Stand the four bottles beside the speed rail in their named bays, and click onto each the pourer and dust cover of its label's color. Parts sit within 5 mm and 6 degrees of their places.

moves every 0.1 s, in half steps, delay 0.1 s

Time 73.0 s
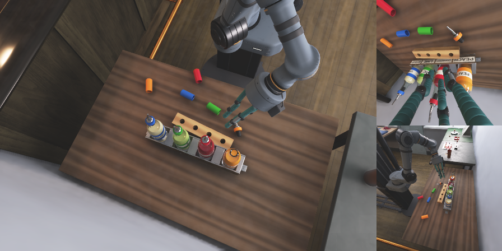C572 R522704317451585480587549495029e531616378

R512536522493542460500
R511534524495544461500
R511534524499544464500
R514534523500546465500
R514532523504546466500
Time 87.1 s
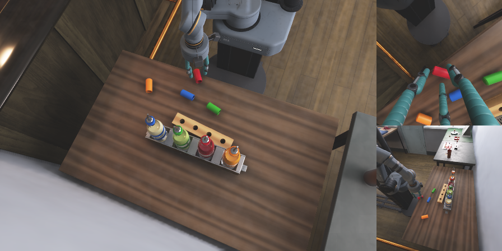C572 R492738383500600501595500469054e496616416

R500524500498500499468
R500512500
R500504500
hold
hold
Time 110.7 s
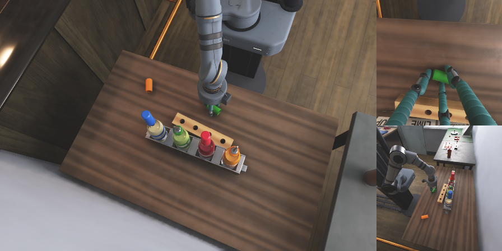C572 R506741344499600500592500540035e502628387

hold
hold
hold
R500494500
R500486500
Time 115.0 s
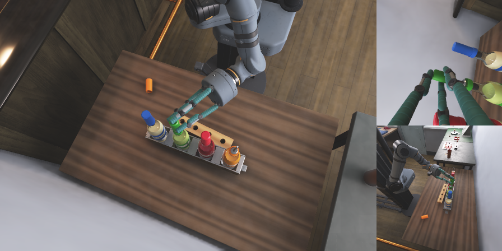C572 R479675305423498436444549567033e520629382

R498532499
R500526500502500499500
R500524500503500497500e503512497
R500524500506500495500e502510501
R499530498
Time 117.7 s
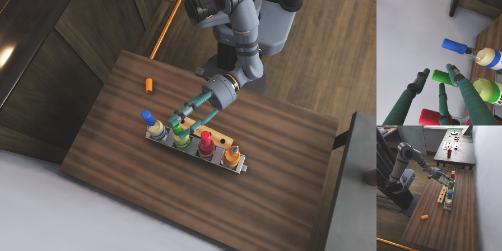C572 R479681305423499437444549567054e521632380

R505500506
R514500510
R525500520
R533502529
R534506538498502493500
R531510543496504486500
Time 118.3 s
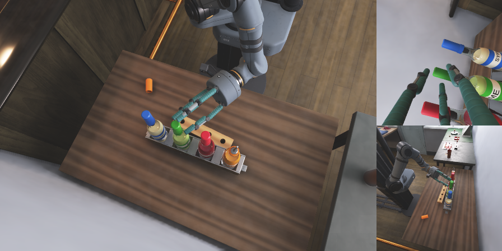C572 R486681312423500437445551567054e526630383

R517516547492506477500
R500522548489508467492
R480530546486510456500
R468534544484512449500
R459534544485514447500
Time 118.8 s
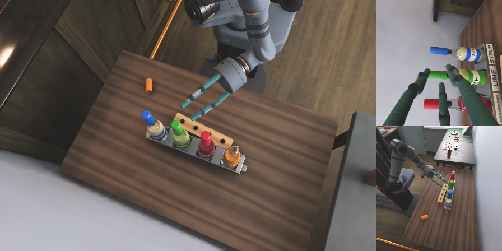C572 R485687323421516441466569564046e522625393

R459536546483516447500
R459536546483520447500
R459536544485522447500
R459536544486526450500
R461534546487528452500
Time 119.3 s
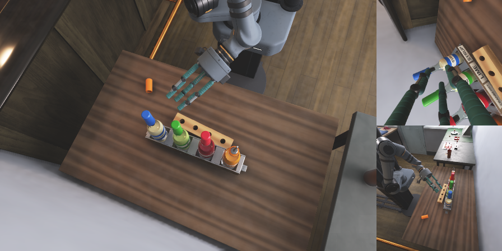C572 R475696335426545449515584553046e510618407

R461534546487530452500
R461536546487532452500
R463536547489534455500
R463534545490536457500
R463534545492538458500
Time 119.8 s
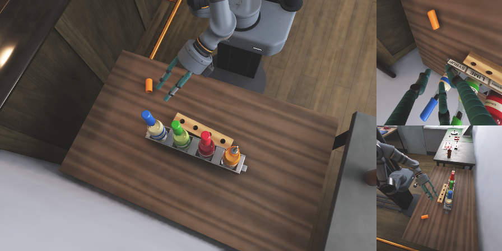C572 R464706347438569463562572531046e501615419

R461534546494540458500
R463534547495542461500
R463534547497544463500
R464534548500546465500
R463534547502548467500
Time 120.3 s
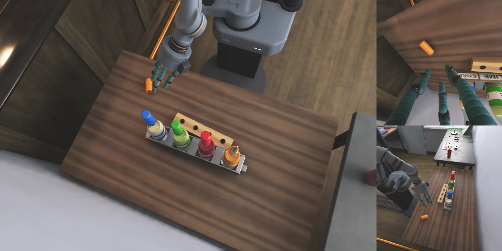C572 R454715359456587480589545497046e495616421

R465532546503548470500
R468530543502546471500
R474526538503538476500
R478522531504532480500
R485514521502522488500
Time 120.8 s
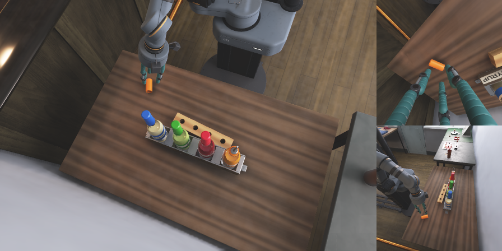C572 R445723371476597497590521461046e486618416

R490508512500514494500
R496504507501506496500
hold
hold
hold
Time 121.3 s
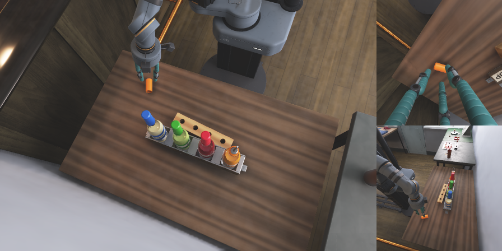C572 R443724373481598499587516453046e484619415

hold
R494502498500500494508
R488506498500500485500
R483518501501500477500
R483528501501500475500
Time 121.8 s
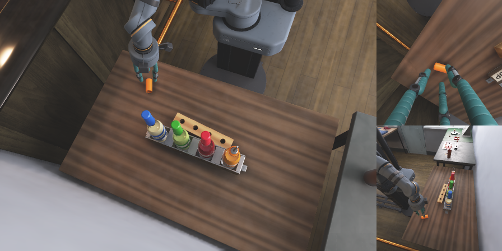C572 R442725373488599500588510454054e479621413

R487538500501500482500
R496546501500500492500
R500550500
R500546500
R500534500
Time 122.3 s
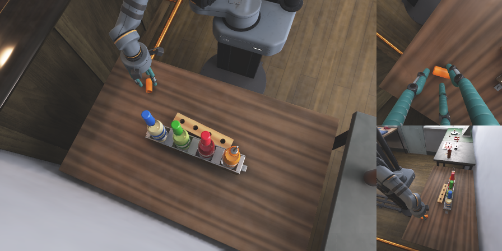C572 R440737373500600501589501454054e470627407

R500522500498500499468
R500512500e497510503
R500506500
hold
R500500500
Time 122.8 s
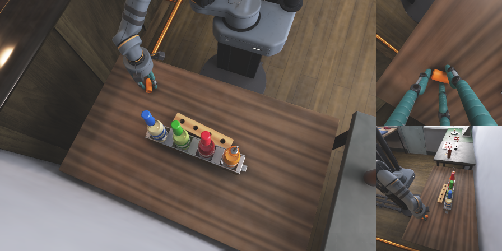C572 R440741373500600500589500454037e469629407

hold
hold
hold
R500494500
R501486498499498502500
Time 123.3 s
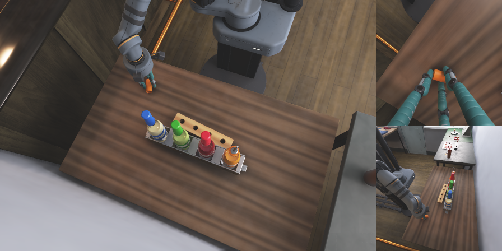C572 R440741373500600500589500454033e470629407

R509474492498494506500
R519462485499490510500
R530448476499480516500
R542438465498472520500
R556432454496466526500
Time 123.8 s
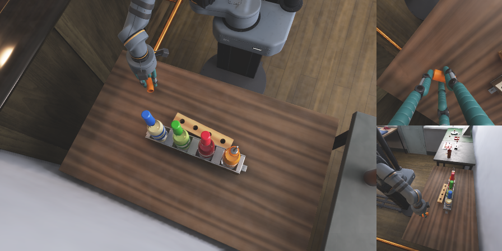C572 R444731369490599498593508464033e481622411

R564432449494460532500
R567430445496458534500
R570430444500458535500
R571430440501458538500
R568430441505460539500
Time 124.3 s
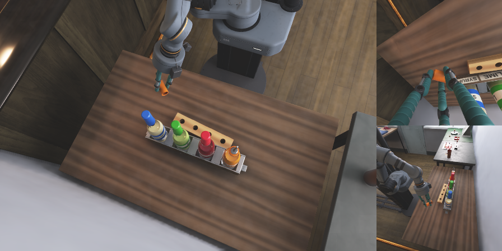C572 R464710353460590484591541503033e497615417

R570428442507462540500
R570428442508464542500
R571428440511464545500
R571426440514466544500
R573426441515468546500
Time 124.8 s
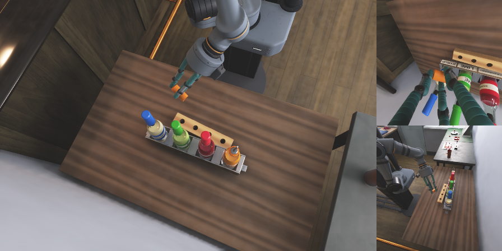C572 R481692339438574473567568532033e506615407

R572428443516470549500
R573428441520474550500
R573432441520476550500e581524427
R568442435522480551500
R564452430522482551500
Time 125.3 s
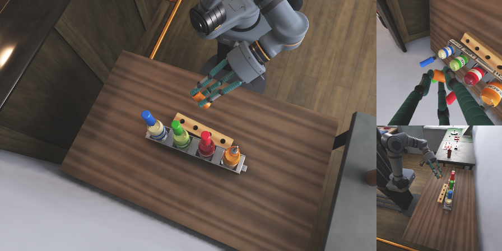C572 R503671322418545464518580558033e524619388

R561468416524484551500
R555480410526486552500
R550490406526490552500
R548496406525490549500
R542500417521492542500
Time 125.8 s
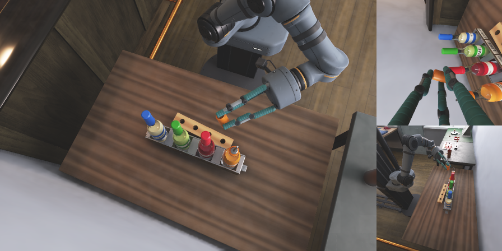C572 R518665298409513460477563574033e547630365

R531500434517494532500
R519500453514496523500
R511502472508496515500
R504502487504498507500
hold
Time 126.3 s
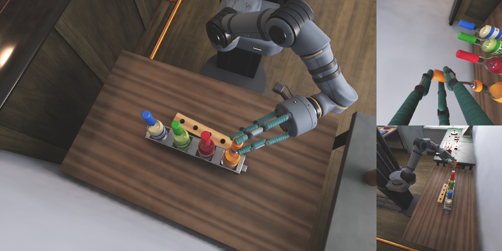C572 R524665287410500457463550578033e555637356

hold
hold
hold
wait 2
R499506502
R499514504
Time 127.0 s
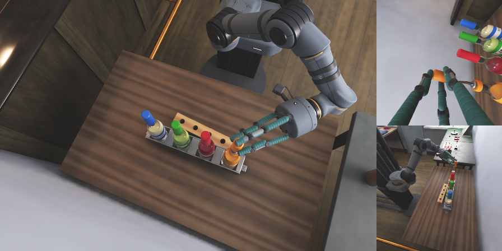C572 R523666287409500458463550578033e555637356

R499528504
R499542504
R499550502
R500550500
R500540500e504528493
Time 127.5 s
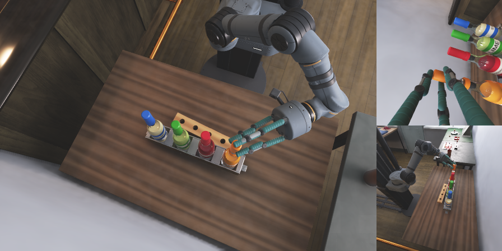C572 R523676288409499458463550578033e557642354

R500532500
R498524499
R500522500503498497500
R500524500
R498528499506502495500
